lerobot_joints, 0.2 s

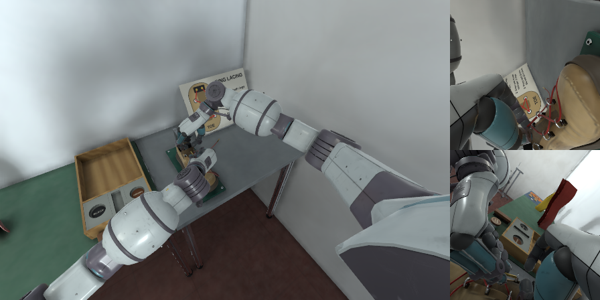R joints 63 36 -51 80 104 -77 -75, 705 -116 977, 4 22 -97, -21 96 21, 5, tips 24 39 133, 26 76 136, 9 54 90. L joints 45 19 -66 109 -15 -59 -12, 663 -126 960, 85 25 -46, -30 95 -4, 0, tips 21 -48 153, 25 -67 155, 9 -56 79. Torso joints 554. Base. Head -23 45. Camera 122 -32 1536, 65 -28 -71, -40 -92 0
{"right_j1.pos": 62.6, "right_j2.pos": 36.3, "right_j3.pos": -51.4, "right_j4.pos": 79.5, "right_j5.pos": 103.6, "right_j6.pos": -76.8, "right_j7.pos": -75.2, "right_grip.pos": 5, "right_thumb_x.pos": 23.9, "right_thumb_y.pos": 39.3, "right_thumb_z.pos": 133.4, "right_index_x.pos": 26.5, "right_index_y.pos": 76.3, "right_index_z.pos": 136.0, "right_middle_x.pos": 8.8, "right_middle_y.pos": 54.1, "right_middle_z.pos": 90.4, "left_j1.pos": 45.4, "left_j2.pos": 19.4, "left_j3.pos": -66.3, "left_j4.pos": 109.4, "left_j5.pos": -14.6, "left_j6.pos": -59.0, "left_j7.pos": -12.3, "left_grip.pos": 0, "left_thumb_x.pos": 21.0, "left_thumb_y.pos": -47.8, "left_thumb_z.pos": 153.1, "left_index_x.pos": 24.7, "left_index_y.pos": -67.3, "left_index_z.pos": 154.8, "left_middle_x.pos": 8.9, "left_middle_y.pos": -55.6, "left_middle_z.pos": 78.9, "t1.pos": 553.9, "forward.pos": 0.0, "left.pos": 0.0, "turn_left.pos": 0.0, "pan.pos": -23.3, "tilt.pos": 45.4}

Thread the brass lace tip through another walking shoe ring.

{"right_j1.pos": 63.1, "right_j2.pos": 34.8, "right_j3.pos": -51.4, "right_j4.pos": 77.0, "right_j5.pos": 104.4, "right_j6.pos": -77.7, "right_j7.pos": -74.8, "right_grip.pos": 4, "right_thumb_x.pos": 24.0, "right_thumb_y.pos": 39.6, "right_thumb_z.pos": 133.4, "right_index_x.pos": 26.6, "right_index_y.pos": 76.0, "right_index_z.pos": 135.0, "right_middle_x.pos": 8.8, "right_middle_y.pos": 54.5, "right_middle_z.pos": 92.8, "left_j1.pos": 47.3, "left_j2.pos": 19.4, "left_j3.pos": -62.0, "left_j4.pos": 109.9, "left_j5.pos": 1.5, "left_j6.pos": -63.6, "left_j7.pos": -12.2, "left_grip.pos": 0, "left_thumb_x.pos": 22.4, "left_thumb_y.pos": -57.1, "left_thumb_z.pos": 150.4, "left_index_x.pos": 26.2, "left_index_y.pos": -57.4, "left_index_z.pos": 151.3, "left_middle_x.pos": 8.9, "left_middle_y.pos": -55.7, "left_middle_z.pos": 78.8, "t1.pos": 554.0, "forward.pos": 0.1, "left.pos": 0.0, "turn_left.pos": 0.0, "pan.pos": -23.2, "tilt.pos": 45.5}
